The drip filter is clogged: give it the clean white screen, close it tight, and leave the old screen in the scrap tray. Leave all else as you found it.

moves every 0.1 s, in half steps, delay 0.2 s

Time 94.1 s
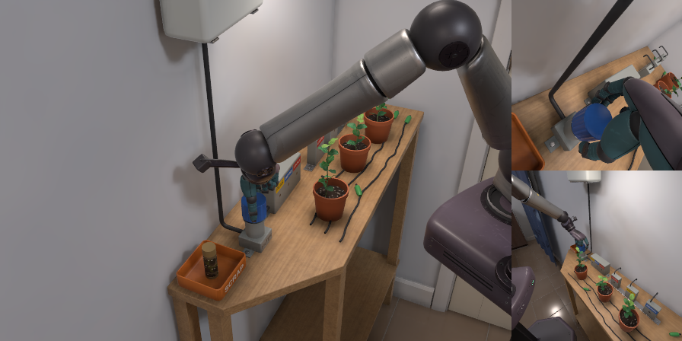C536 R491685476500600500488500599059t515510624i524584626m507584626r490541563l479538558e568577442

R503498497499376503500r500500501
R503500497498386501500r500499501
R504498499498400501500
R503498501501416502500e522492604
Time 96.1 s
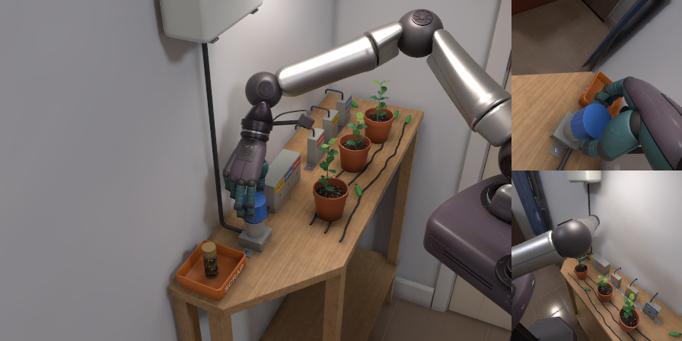C536 R491685476500600500468500405049t515514624i524578626m506579626r490540566l478538559e580617528

R502498499500590500500t503534491i498482496m499485495r500500497l501501498
R504500499500610500500t505543485i497477494m499480493l501501497
R503500497500618500500t505539487i498478494m499483494r500500497
R503500497500610500500t505536489m500483495r500500497l500500498
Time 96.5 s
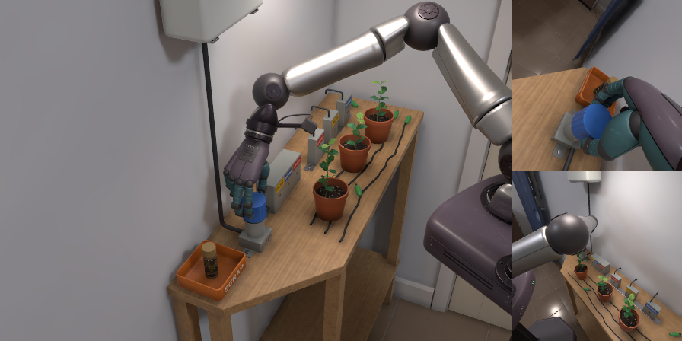C536 R492685476501600500437501422044t514517624i524576626m506576625r490540564l479539558e587603524

R504500499501596502500t504532491i498480496m500485496l500500498
R504500501501584502500t505526494i498484497m500488497r500500497l500500498e474390324
R504500501501578502500t505519496i498488498m500492498l500501498e469416321
R504500499500572500500t505512498i499491498m500495499r500501497l500501498
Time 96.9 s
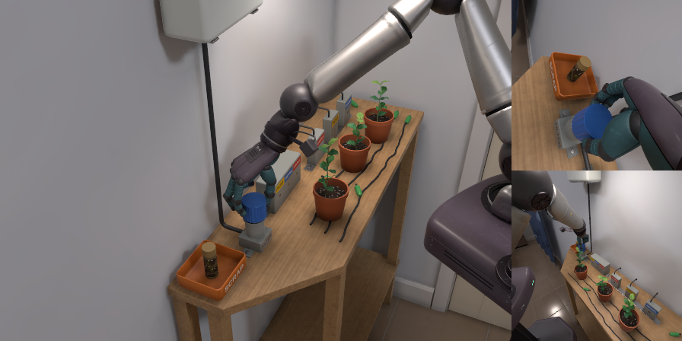C536 R492685476501600500403501474044t513517624i524575625m506575625r490540561l479540555e586578498

R504498499502568499500t504509499i499492499m500496500r500501497l500501498e471460333
R504498499502564499500t504511499i499491499l500501498
R504498499502566499500t504518497i498488498m500492498r500501499e478490369
R504498499502576499500t504527494i498483497m500488497r500502499e477500381
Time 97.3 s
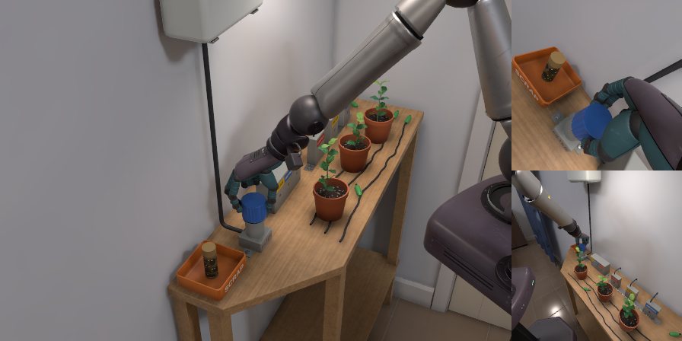C536 R491685476501600499401501516045t515516624i524576625m506576625r490541558l478541552e581570471

R504498499502590499500t504527494
R503498497504606499500m500488497
R501498497504620499500t504526494
R501498497504628499500t503524495i498484497m500489497
